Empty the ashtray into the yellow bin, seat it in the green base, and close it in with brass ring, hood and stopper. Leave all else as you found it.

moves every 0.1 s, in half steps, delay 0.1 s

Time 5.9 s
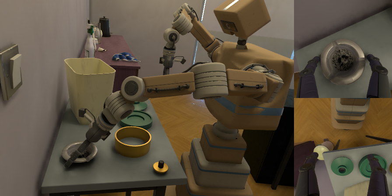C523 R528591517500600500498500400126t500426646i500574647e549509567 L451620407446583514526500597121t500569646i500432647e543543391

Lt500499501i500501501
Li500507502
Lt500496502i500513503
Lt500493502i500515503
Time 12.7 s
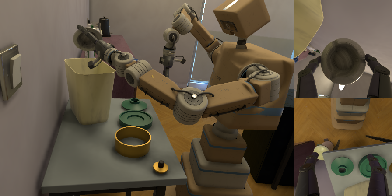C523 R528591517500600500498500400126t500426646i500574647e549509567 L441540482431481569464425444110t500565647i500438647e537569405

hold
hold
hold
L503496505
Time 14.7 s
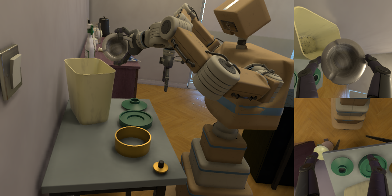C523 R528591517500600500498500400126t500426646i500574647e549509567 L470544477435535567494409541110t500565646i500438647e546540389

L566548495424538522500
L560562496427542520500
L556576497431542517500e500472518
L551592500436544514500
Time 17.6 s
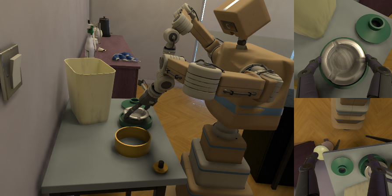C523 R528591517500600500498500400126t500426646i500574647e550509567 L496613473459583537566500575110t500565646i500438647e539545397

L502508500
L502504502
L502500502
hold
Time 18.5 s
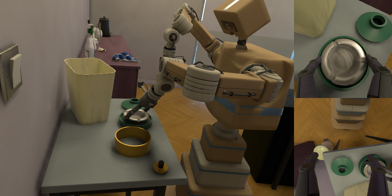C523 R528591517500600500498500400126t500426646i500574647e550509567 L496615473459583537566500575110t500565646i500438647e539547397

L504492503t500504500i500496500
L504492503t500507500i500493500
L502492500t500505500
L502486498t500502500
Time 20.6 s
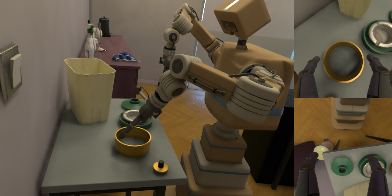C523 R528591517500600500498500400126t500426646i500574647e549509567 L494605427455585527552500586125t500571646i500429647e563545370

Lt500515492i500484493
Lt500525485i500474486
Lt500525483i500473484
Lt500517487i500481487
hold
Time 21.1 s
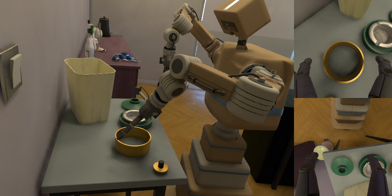C523 R528591517500600500498500400126t500426646i500574647e549509567 L494605427455585527552500586126t500594633i500407636e563545370

hold
hold
L502508502t500494505i500507504
L502520502500498498500t500488510i500513508
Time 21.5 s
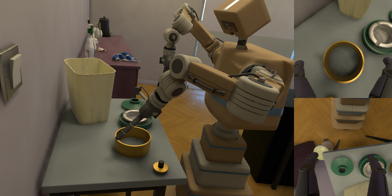C523 R528591517500600500498500400126t500426646i500574647e549509567 L494605427455585527552500586126t500601626i500398629e563545370

L502532502t500488510i500513508
L504538503500500500500t500488509i500512508
L504530503t500498501i500503501e498510502
L502518500t500495503i500509504
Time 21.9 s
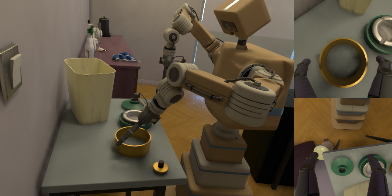C523 R528591517500600500498500400126t500426646i500574647e549509567 L494612427456586527551500586126t500589637i500411637e562548370

L502506500t500501500i500502501
Lt500496503i500506504
Lt500494503i500509505
Lt500498502i500500501
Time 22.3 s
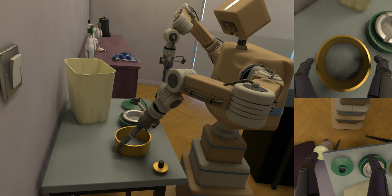C523 R528591517500600500498500400126t500426646i500574647e550509567 L494615427456586527551500586126t500587639i500416640e563549370

L502496502t500498501i500500501
Lt500493505i500504504
Lt500489506i500510505
Lt500489504i500512504
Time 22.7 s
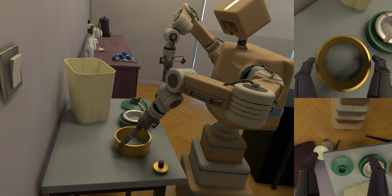C523 R528591517500600500498500400126t500426646i500574647e549509567 L494615427456586527551500586126t500582642i500419642e563549370

Lt500491502i500513502
Lt500501499i500504502
Lt500496502i500512505
Lt500489504i500521507
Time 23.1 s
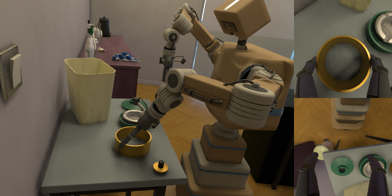C523 R528591517500600500498500400126t500426646i500574647e549509567 L494615427456586527551500586126t500574645i500427645e562549370

Lt500487504i500522506
Lt500481506i500526504
L502496502
L502484502t500482506
L503468507
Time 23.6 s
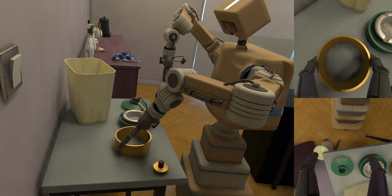C523 R528591517500600500498500400126t500426646i500574647e549509567 L494615427456586527551499586126t500575645i500428646e562549370

L503450525500504502500
L503438547500508502500
L504446570498512500500
L503458588498516500500
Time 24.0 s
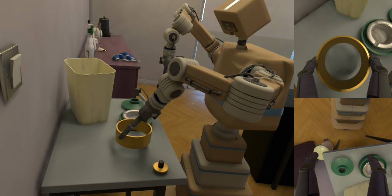C523 R528591517500600500498500400126t500426646i500574647e550509567 L494606432456585528553500585126t500574646i500428646e560545373

L503472598500516500500
L505482599502516500500e452482558
L505490599500516500500e453482560
L505496597500516500500e455488564
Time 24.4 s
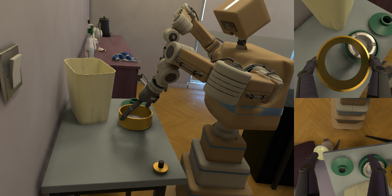C523 R528591517500600500498500400126t500426646i500574647e550509567 L495600452460585533563500578126t500574646i500428646e550539384

L505502587500514500500e462496558
L504508570502512502500
L505512548
L504514523500502500500
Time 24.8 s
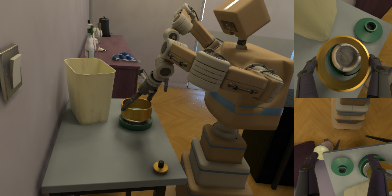C523 R528591517500600500498500400126t500426646i500574647e550509567 L495601470463586536570500571126t500574646i500428646e541538396

L502508509500502500500
hold
hold
hold
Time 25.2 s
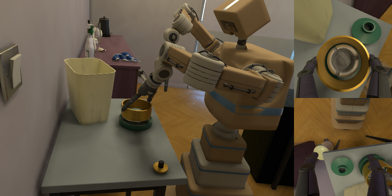C523 R528591517500600500498500400126t500426646i500574647e550509567 L495604474464585537572500569126t500574646i500428646e540539399

hold
L504500501
L502504500
L502506500
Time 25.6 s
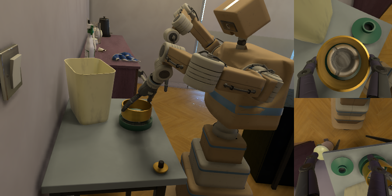C523 R528591517500600500498500400126t500426646i500574647e550509567 L495605474464585537572500569126t500574646i500428646e540539398

L502506500t500484505i500528506
L504506501
L504506503
L502506502
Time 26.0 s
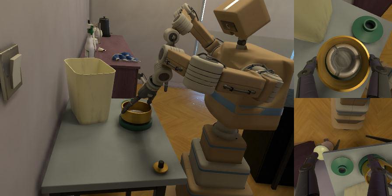C523 R528591517500600500498500400126t500426646i500574647e550509567 L495607474464585537572500569126t500574646i500428646e540541398

L502508502
L504508501
L504506501
L502504500
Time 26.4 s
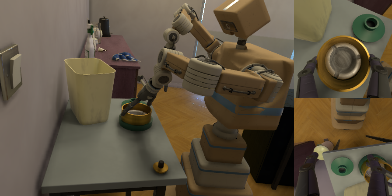C523 R528591517500600500498500400126t500426646i500574647e550509567 L495609474464585537572500570126t500575646i500428646e539542398

L502506500
L502496500500500500500
L504494503
hold
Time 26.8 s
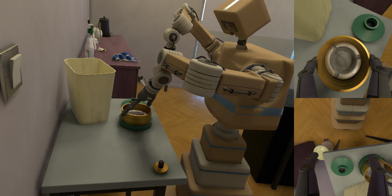C523 R528591517500600500498500400126t500426646i500574647e549509567 L495609474464585538572499569126t500575646i500428646e539543398

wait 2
L502496500
L502498500t500485505i500524505
Lt500493502i500511503
Lt500501500i500499500
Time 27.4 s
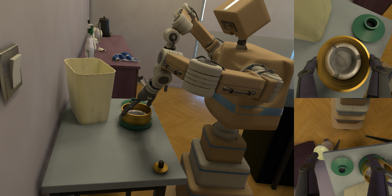C523 R528591517500600500498500400126t500426646i500574647e550509567 L495609474464585538572499569126t500575646i500428646e539543398

Lt500502499i500497500
Lt500504498i500496499
Lt500513492i500487493
Lt500519486i500480487
Lt500514490i500484489
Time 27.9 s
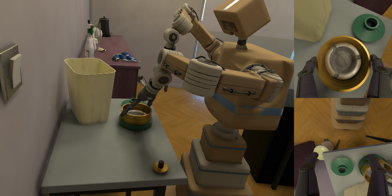C523 R528591517500600500498500400126t500426646i500574647e550509567 L495610474464585538572500570126t500580643i500423644e539543398

Lt500506495
Li500497498
hold
hold
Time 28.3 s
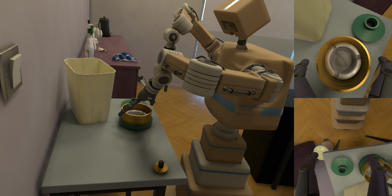C523 R528591517500600500498500400126t500426646i500574647e550509567 L495610474464585538572500569126t500594633i500407634e539543398

hold
hold
L502484502t500491507i500508505
L503470507t500487509i500511507
L502456521500504502500t500487509i500511507
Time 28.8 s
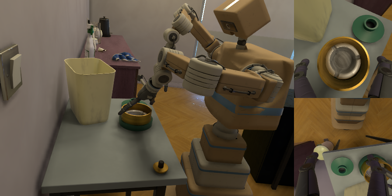C523 R528591517500600500498500400126t500426646i500574647e550509567 L495608474464585538572500570126t500590637i500409636e539542398

L499450538502508502500t500488507i500512508
L497460565504512503500t500490505i500511507
L497478585505516505500t500491503i500511505
L496492595505518505500t500494501i500513503
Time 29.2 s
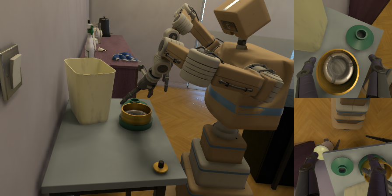C523 R528591517500600500498500400126t500426646i500574647e550509567 L495599485465584542577500564126t500575645i500422645e538538404

L496504595505518505500t500495500i500512501
L498512593507518505500t500497500i500512500
L497518587507516505500t500496500i500511500
L498526573505514505500t500490500i500512500
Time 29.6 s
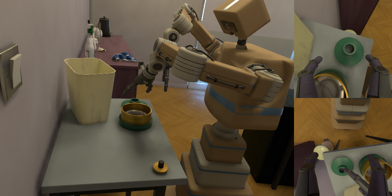C523 R528591517500600500498500400126t500426646i500574647e550509567 L494601506469581550585500553114t500568646i500438647e533540418

L501530559505512503500t500490500i500512500
L501528535t500491500i500512500
L502522513502502502500t500493500i500510500
L502512500t500493500i500505500
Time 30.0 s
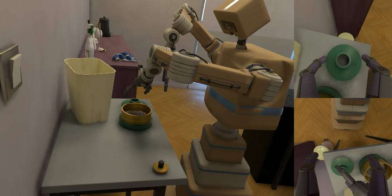C523 R528591517500600500498500400126t500426646i500574647e550509567 L493608516471579554588500547089t500557646i500451647e531545427

L502502498t500493500i500504500
Lt500492500
Lt500501500
Lt500498500i500509500
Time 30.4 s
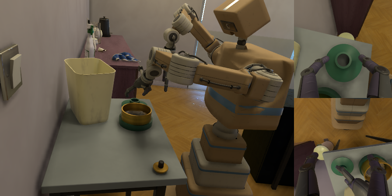C523 R528591517500600500498500400126t500426646i500574647e550509567 L493609516471579554588501547076t500548646i500456647e531546427

Lt500498500i500501500
L502498498t500495500i500499500
Lt500499500i500497500
Lt500497500i500498500
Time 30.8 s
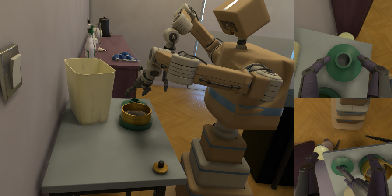C523 R528591517500600500498500400126t500426646i500574647e550509567 L493609516471579554588501547071t500547646i500459647e531546427

Li500499500
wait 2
L504506499502500500500
L504516499
L502524500
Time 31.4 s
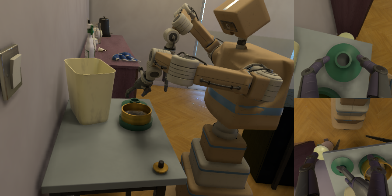C523 R528591517500600500498500400126t500426646i500574647e550509567 L493610516471578555588500547071t500544646i500457647e531547427

L502528500
L504524501
L502514500
L502506500
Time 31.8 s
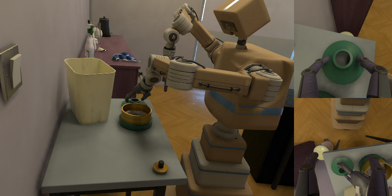C523 R528591517500600500498500400126t500426646i500574647e550509567 L493616516471578555588500547071t500544646i500457647e531551427

hold
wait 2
Lt500489500i500512500
hold
Lt500489500i500512500
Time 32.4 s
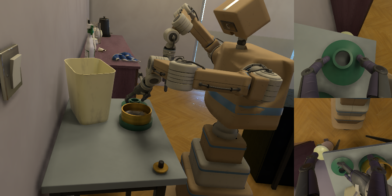C523 R528591517500600500498500400126t500426646i500574647e550509567 L493617516471578555588500547068t500543646i500458647e531551427

Lt500488500i500511500
Lt500495499i500507499
L502498498500500498500t500491497i500514496
Lt500486495i500523493
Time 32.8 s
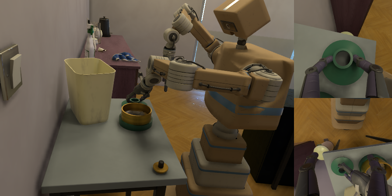C523 R528591517500600500498500400126t500426646i500574647e550509567 L493616516470578555588500547049t500533647i500467647e531551427

hold
Lt500484496i500522494
hold
L502490500
L502476500
